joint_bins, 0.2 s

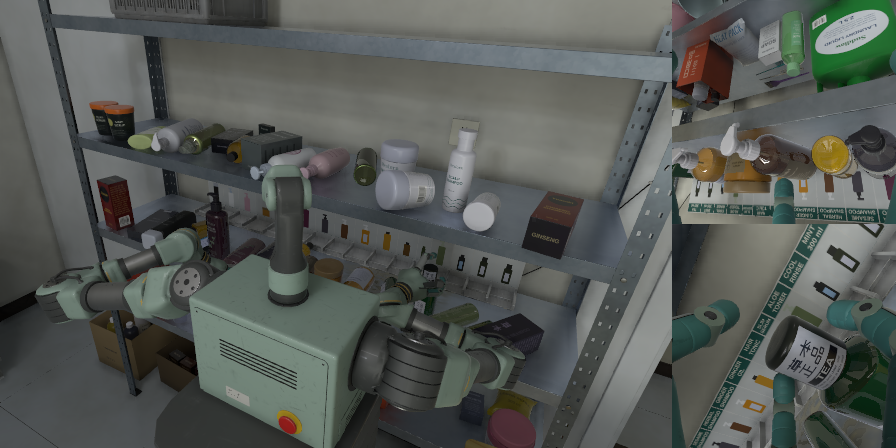R joints 59 27 -80 128 24 -139 -51, 566 -130 1155, 98 -22 0, 0 -1 -100, 67, tips 0 -42 147, 36 21 147, -36 21 147. L joints -47 66 49 139 102 -83 -34, 326 394 1026, 46 -25 -85, 2 96 -27, 142, tips 0 82 147, 71 -41 147, -71 -41 147. Torso joints 452. Base. Camera -451 -301 1766, 81 38 -44, 45 -89 5

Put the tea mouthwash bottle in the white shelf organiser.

128 128 128 128 127 128 129 121 128 128 128 128 128 128 128 128 128 128 128 128 128 128 128 128 255 128 128 128 128 128 128 128 128 128 128 128 128 128
